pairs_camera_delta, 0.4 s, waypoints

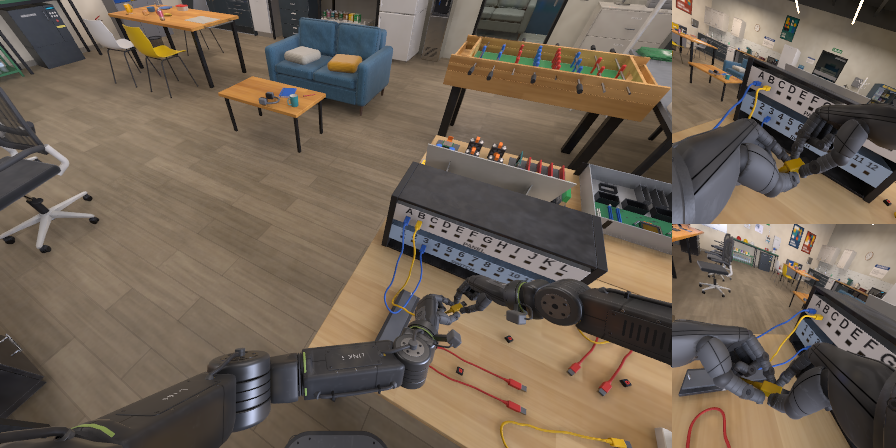R 293 189 621, -33 71 63, -32 -71 63, 3, tips 15 28 105, 16 49 106, 5 37 53, -8 36 47, -18 35 43. L 273 199 620, 87 16 46, 21 73 -65, 5, tips 13 -26 104, 13 -52 106, 6 -36 62, -8 -34 55, -18 -33 51. Base. Head 0 48. Camera 742, 0 -67 -75

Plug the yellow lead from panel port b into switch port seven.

R: position x=-1 y=+0 z=+0 rotation rx=+0.0 ry=-0.1 rz=+0.1 grip=-3 thumb thumb_x=+2 thumb_y=+17 thumb_z=-6 index index_x=+1 index_y=-16 index_z=-7 middle middle_x=+0 middle_y=+0 middle_z=+0 ring ring_x=+0 ring_y=+0 ring_z=+0 little little_x=+1 little_y=-1 little_z=+1 | L: position x=+1 y=+0 z=+0 rotation rx=+0.0 ry=+0.1 rz=+0.0 grip=-5 thumb thumb_x=+1 thumb_y=-11 thumb_z=-3 index index_x=+2 index_y=+15 index_z=-5 middle middle_x=+0 middle_y=+0 middle_z=-2 ring ring_x=+0 ring_y=+0 ring_z=-2 little little_x=+0 little_y=+0 little_z=-2 | base forward=+0 left=+0 turn_left=+0.0
